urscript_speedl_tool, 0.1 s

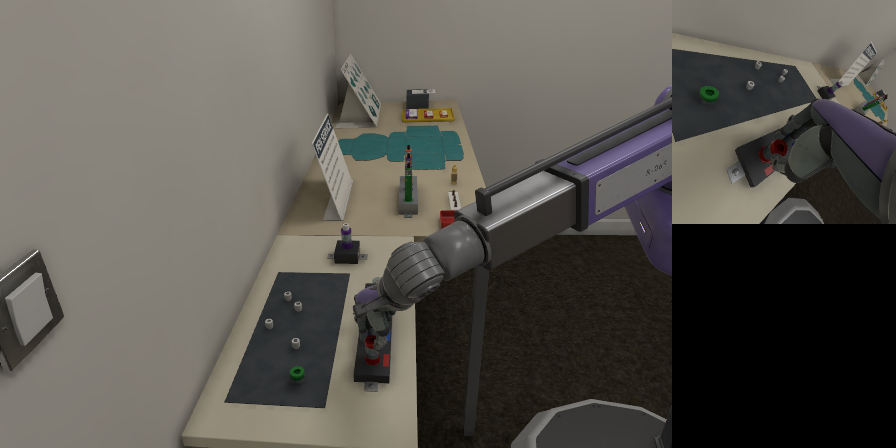R 29 606 718, -1 100 -2, -42 1 91, 19, tips 14 30 122, 24 64 123, 6 64 123, -8 29 65, -17 31 57. Base. Camera 671, -3 46 89, 100 6 0

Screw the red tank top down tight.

speedl(in_tool([0.000, 0.000, 0.000, -0.01, 0.02, 1.97]), a=5)
rq_move(244)
set_thumb([0.000, 0.000, 0.000])
set_index([0.000, 0.000, 0.000])
set_middle([0.000, 0.000, 0.000])
set_ring([0.000, 0.000, 0.000])
set_little([0.000, 0.000, 0.000])
set_base([0.000, 0.000, 0.00])
